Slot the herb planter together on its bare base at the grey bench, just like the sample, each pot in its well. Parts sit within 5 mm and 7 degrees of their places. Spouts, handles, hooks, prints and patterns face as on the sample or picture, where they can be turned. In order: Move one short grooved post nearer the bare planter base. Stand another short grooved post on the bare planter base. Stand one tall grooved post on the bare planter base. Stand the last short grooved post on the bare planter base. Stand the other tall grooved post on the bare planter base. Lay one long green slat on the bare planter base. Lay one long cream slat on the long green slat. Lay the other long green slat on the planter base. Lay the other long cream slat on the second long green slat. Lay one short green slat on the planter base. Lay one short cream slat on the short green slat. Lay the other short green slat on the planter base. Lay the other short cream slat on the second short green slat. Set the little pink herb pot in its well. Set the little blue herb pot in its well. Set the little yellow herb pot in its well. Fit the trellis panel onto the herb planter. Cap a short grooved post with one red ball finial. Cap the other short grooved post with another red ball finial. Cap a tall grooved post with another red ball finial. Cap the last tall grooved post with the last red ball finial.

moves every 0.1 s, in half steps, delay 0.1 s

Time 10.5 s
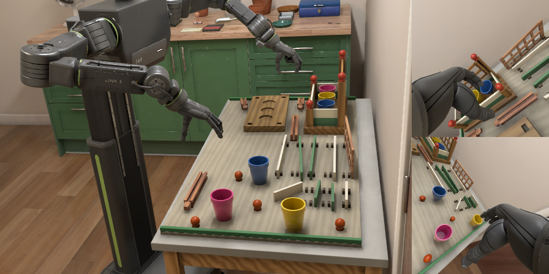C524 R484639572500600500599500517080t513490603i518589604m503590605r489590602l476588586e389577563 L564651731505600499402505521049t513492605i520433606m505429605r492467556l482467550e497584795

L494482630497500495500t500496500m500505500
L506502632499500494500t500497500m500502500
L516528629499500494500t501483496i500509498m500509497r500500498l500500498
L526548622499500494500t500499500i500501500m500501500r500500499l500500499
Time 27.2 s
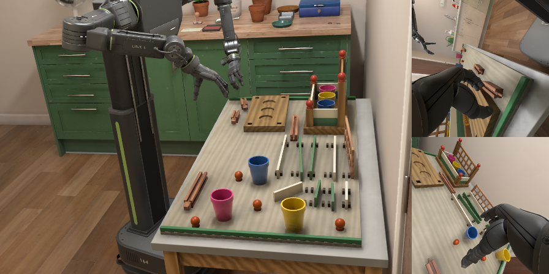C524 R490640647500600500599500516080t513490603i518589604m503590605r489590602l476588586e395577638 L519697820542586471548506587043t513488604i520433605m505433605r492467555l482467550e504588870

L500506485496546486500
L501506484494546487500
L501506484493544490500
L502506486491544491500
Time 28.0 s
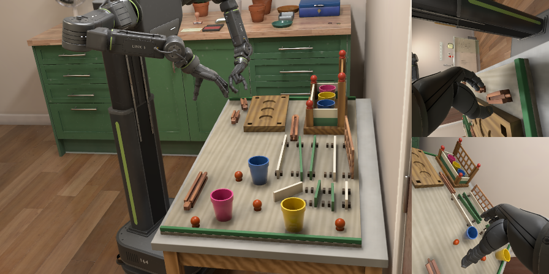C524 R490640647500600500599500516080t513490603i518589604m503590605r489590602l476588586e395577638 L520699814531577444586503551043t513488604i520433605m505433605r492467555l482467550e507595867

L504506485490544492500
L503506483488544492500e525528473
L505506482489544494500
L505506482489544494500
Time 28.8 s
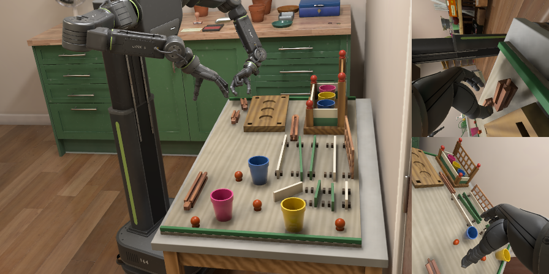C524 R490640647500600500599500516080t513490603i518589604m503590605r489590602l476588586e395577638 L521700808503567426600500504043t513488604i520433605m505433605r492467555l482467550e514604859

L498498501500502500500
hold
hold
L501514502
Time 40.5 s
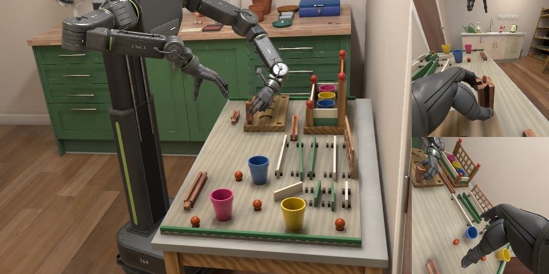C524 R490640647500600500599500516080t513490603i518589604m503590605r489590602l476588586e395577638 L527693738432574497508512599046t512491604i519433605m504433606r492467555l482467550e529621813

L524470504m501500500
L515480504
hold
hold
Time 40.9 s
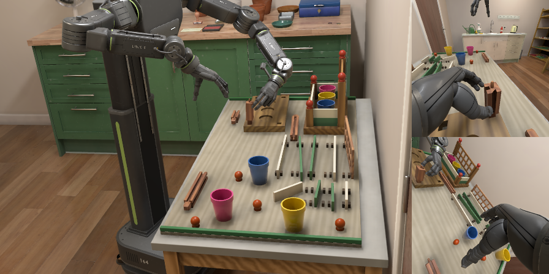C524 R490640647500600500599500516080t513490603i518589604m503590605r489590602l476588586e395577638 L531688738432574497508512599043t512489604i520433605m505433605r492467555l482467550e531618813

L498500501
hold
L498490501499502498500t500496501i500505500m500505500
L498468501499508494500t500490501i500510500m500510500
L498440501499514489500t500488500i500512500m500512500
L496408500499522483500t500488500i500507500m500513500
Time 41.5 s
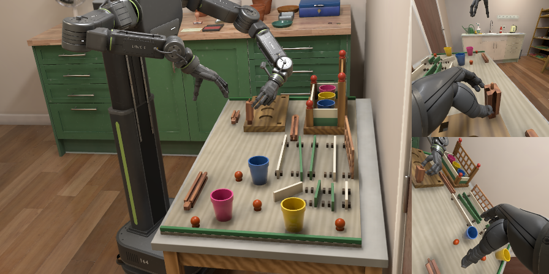C524 R490640647500600500599500516080t513490603i518589604m503590605r489590602l476588586e395577638 L531687738433575497510512599034t512485605i520438606m505438606r492467555l482467550e531617814

L494384501499526478500t500494499i500502499m500502499
L494370501497530475500t501488496i499507498m500506497r500499499l500500499
L494368501495530476500t500498500i500505500m500504500r500500501l501500500
L494368501495532476500t500499501i500503501m500503501r500500501
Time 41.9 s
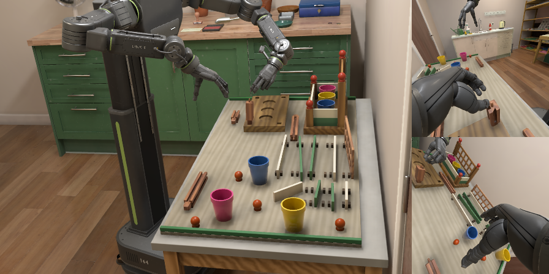C524 R490640647500600500599500516080t513490603i518589604m503590605r489590602l476588586e395577638 L531666738445584507528510595009t513470603i519448604m505449604r492466554l482467550e537601819

L492368502494532477500t500501502i500502501m500501501
L487374501492532477500t501494498i500504499m500504498
L484394503492532477500t502480492i498511496m499511495r500500498l500500498
L482436504489534476500t500500501i500501500m500500501r500499500l499500500
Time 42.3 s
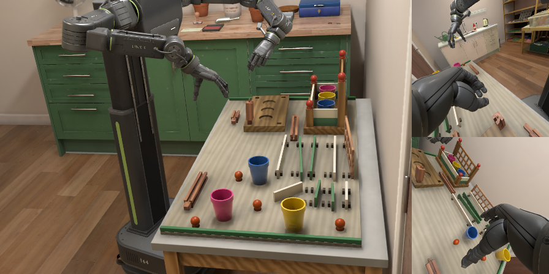C524 R490640647500600500599500516080t513490603i518589604m503590605r489590602l476588586e395577638 L530646738459590512545509589006t513470604i520451605m505452605r492467556l483467550e538592821

L479488503487534477500t499506502i501497501m500496502
L482548504487534477500r500500501l500500501
L484592503485532478500
L489618505484532479500
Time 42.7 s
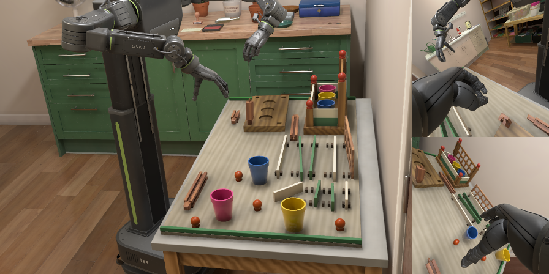C524 R490640647500600500599500516080t513490603i518589604m503590605r489590602l476588586e395577638 L528641738475596512563507577005t513469604i520452605m505452605r492466555l482467550e539588820

L491626504484532481500
L493626503483530482500
L493614503483526483500
L495592504487520486500
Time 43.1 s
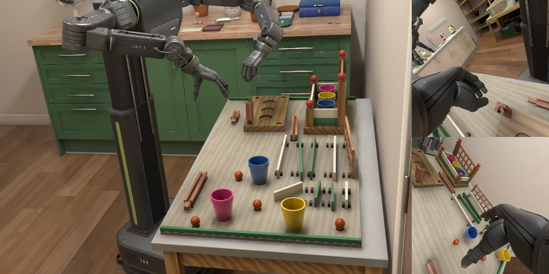C524 R490640647500600500599500516080t513490603i518589604m503590605r489590602l476588586e395577638 L527666739490599505579505561006t512470604i520451605m505451605r492466556l482467550e537601817

L497564503491512491500
L499534503496506495500
L499514503
L499502503
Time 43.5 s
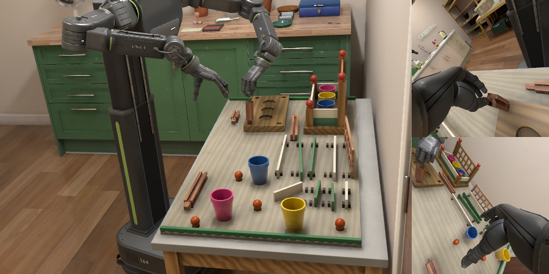C524 R490640647500600500599500516080t513490603i518589604m503590605r489590602l476588586e395577638 L526677739495600500584504555006t512470604i520451605m505451605r492466556l482467550e536605815

hold
hold
L499502503
L497510503499498498500
L497518503
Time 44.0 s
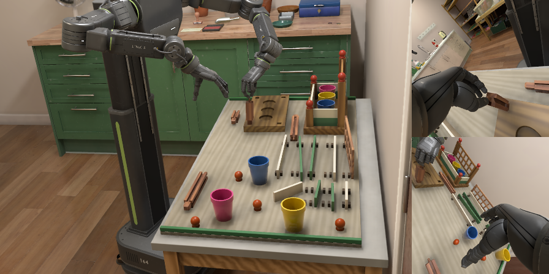C524 R490640647500600500599500516080t513490603i518589604m503590605r489590602l476588586e395577638 L527677739495600500584504554006t512470604i520451605m505451605r492466556l482467550e536605815

L497526503
L496532502
L494532501498498496500
L492530502499498494500
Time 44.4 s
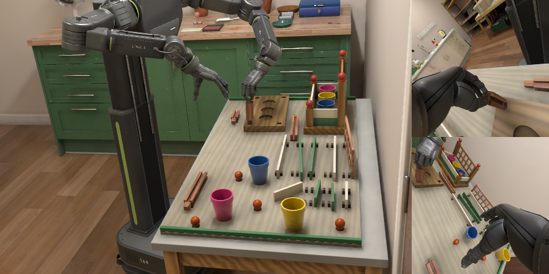C524 R490640647500600500599500516080t513490603i518589604m503590605r489590602l476588586e395577638 L526682739496600500583504555006t512470604i520451605m505451605r492466556l482467550e536607814

L490532502501498493500t501498500m500501500
L492530502502498495500t501491497i499503499m500504498r500500498l500500499
L496526502t502485495i499506498m500506497l501500498
L497522503499500498500t501486495i498507498m500506497r500500497
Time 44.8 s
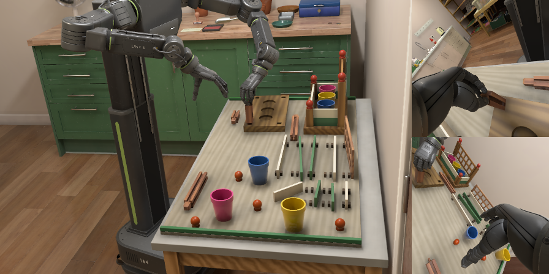C524 R490640647500600500599500516080t513490603i518589604m503590605r489590602l476588586e395577638 L525685739500600500583500556001t513467603i520453604m505454604r492466555l482467550e535608814

L500520504l501500498
L500518504t501491497i499504499r500500498l500500498
L500518504t501494498i500503499m500501500r500500498l500500498
L501520502t501496499i500501500m500499501r500500498l500500498
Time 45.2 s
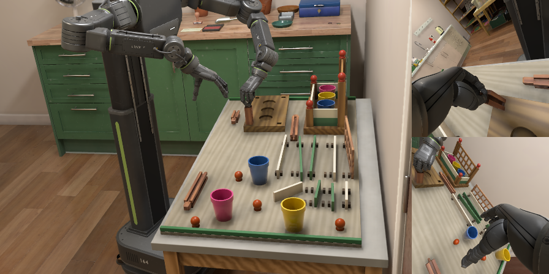C524 R490640647500600500599500516080t513490603i518589604m503590605r489590602l476588586e395577638 L525687739500600500583500556000t513464602i519455604m505457603r492466552l483467547e535609814

L499522503t500499500i499500500m500498501r500500498
L499522503t500501500i500499501m500498501r500500498l500499498
Lt500502501i500498501m500497501r499499499l500499499
L499522503
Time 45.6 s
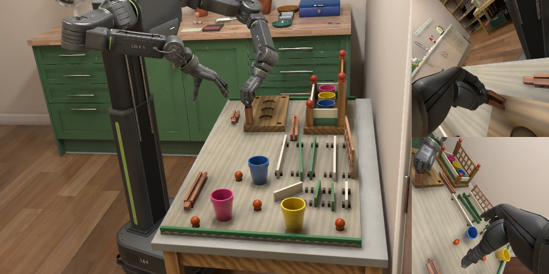C524 R490639647500600500599500516080t513490603i518589604m503590605r489590602l476588586e396577638 L525687739500600500583500556000t513465602i519455603m505456603r492466550l482467545e535609813

Lt500498500i500499501m500499501r500499500
Lt501495498i500501500m500502499r500499499
Ll500499499
L501496502
L499484503t501493498i499501500m500502499r500499499l500499499
L499464503t501490497i499503500m500503499r500499499
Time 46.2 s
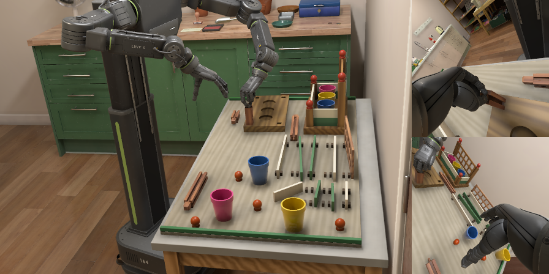C524 R490640646500600500599500516080t513490603i518589604m503590605r489590602l476588586e396577638 L525687739500600500583500556000t513465602i520454604m505455603r492465548l482465544e535609814

L497430503t501493498i499503499m500502499r500499499l500500499
L495408503t500496499m500501500
L495410503t499509503i500497501m500494503r500501503l501501503
L496430502r500502508l501502507
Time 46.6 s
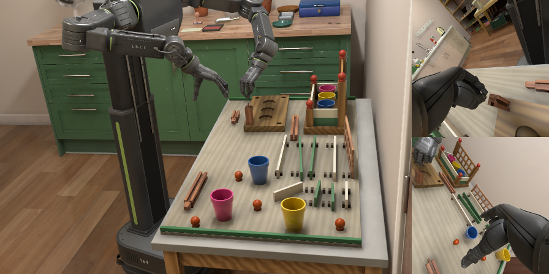C524 R490639647500600500599500516080t513490603i518589604m503590605r489590602l476588586e395577638 L525675739500600500583500556000t513461602i519454604m505457603r492464548l482465543e536604817

L501462502
L501486502
hold
hold
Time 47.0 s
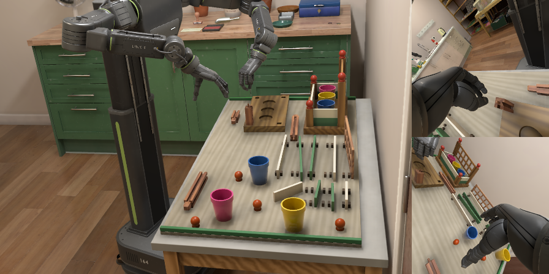C524 R490640647500600500599500516080t513490603i518589604m503590605r489590602l476588586e395577638 L525669739500600500583500556005t512469604i519452605m505451606r492466555l482467550e537600819

L496498502
hold
hold
hold
B501498500
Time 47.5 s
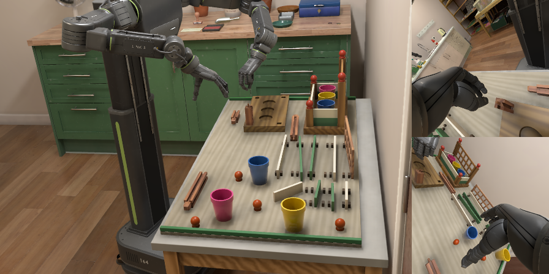C524 R490640647500600500599500516080t513490603i518589604m503590605r489590602l476588586e395577638 L525669739500600500583500556005t512469604i519452605m505451606r492466555l482467550e537600818

B505490500
B510479500
B516469500
B520460500
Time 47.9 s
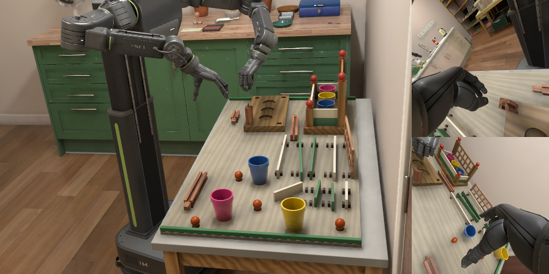C524 R490639639500600500599500517080t513490603i518589604m503590605r489590602l476588586e395577630 L524669731500600499583500556005t512470604i519452605m505451606r492466555l482467550e537600810

B524452500
B527446500
B529442499
B530441499
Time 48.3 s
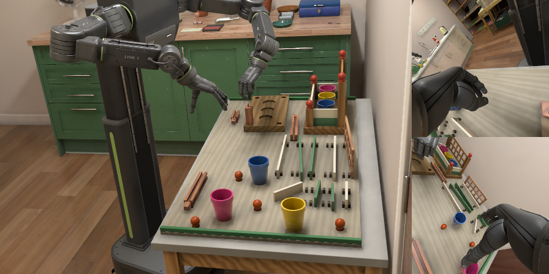C524 R488640617500600500599500516080t513490603i518589604m503590605r489590602l476588586e394577612 L523669709500600500583500556005t512469604i519452605m505451606r492466555l482467550e535600792

B529441500
B528444500
B526448500
B523455500
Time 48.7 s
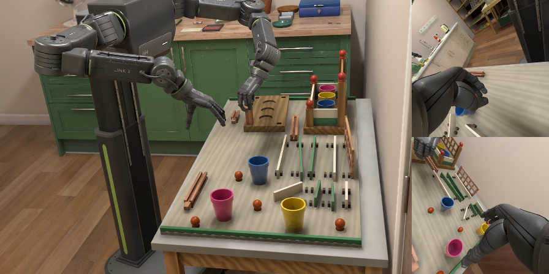C524 R486640585500600501599500516080t513490603i518589604m503590605r489590602l476588586e391577578 L521669677500600500583500556005t512469604i519452605m505451606r492466555l482467550e533600758

B518463500
B514473500
B509483500
hold
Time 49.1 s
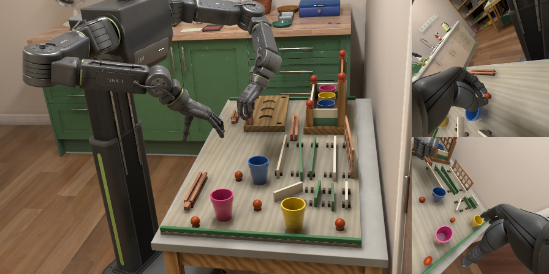C524 R485640572500600501599500516080t513490603i518589604m503590605r489590602l476588586e390577566 L520669664500600500583500556005t512469604i519452605m505451606r492466555l482467550e532600746

hold
hold
hold
hold
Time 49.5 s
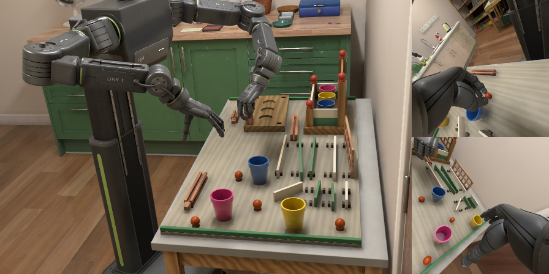C524 R485639573500600500599500516080t513490603i518589604m503590605r489590602l476588586e390577564 L520669665500600500583500556005t512469604i519452605m505451606r492466555l482467550e532600744

L496500495t500501500
L483498488497506497500t500506500i500494500m500494500
L466496478491514495500t500512500i500488500m500489500
L444494460485522492500t501516500i500484500m500484500
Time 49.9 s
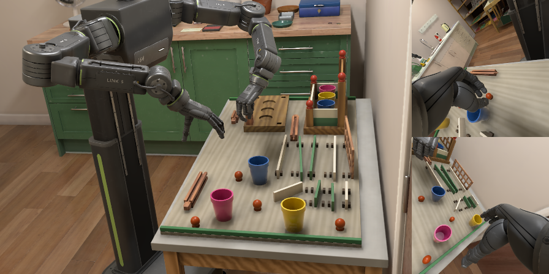C524 R485640572500600500599500516080t513490603i518589604m503590605r489590602l476588586e390577564 L517668662501600498585500553016t512475604i519446605m505446605r492466555l482467550e532600743

L426494446480528490500t500513500i500487500m500487500
L416496433477532489500t500508500
L413500430475534489500
L412506433473534490500
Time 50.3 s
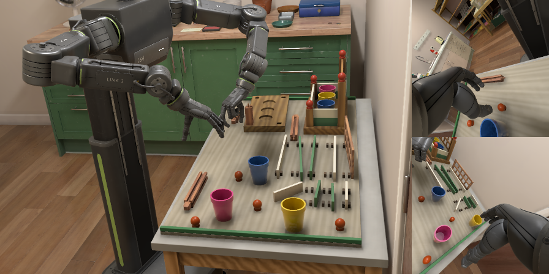C524 R485640572500600500599500516080t513490603i518589604m503590605r489590602l476588586e390577564 L506668652506599487592500539041t512487604i519434605m505433606r492466555l482467550e533602736

L412514435472534493500
L415524436472534493500
L419532439473534495500
L422544441472536497500
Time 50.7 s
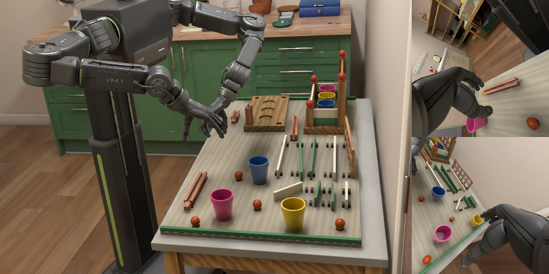C524 R485640572500600500599500516080t513490603i518589604m503590605r489590602l476588586e390577564 L491671639506595470598500519042t512488604i519434605m505433606r492466555l482467550e531607724

L428556445472534497500
L435568451471534500500
L446580459471534500500
L457590469472534502500
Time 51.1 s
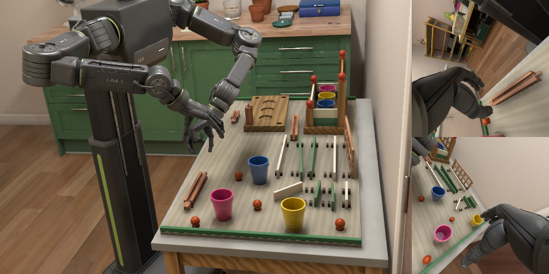C524 R485640572500600500599500516080t513490603i518589604m503590605r489590602l476588586e390577564 L478681629498589454600500497042t512488604i519434605m505433606r492466555l482467550e525617713

L468594478472532502500
L477582484478526504500
L485564492483520501500
L492538497489512501500
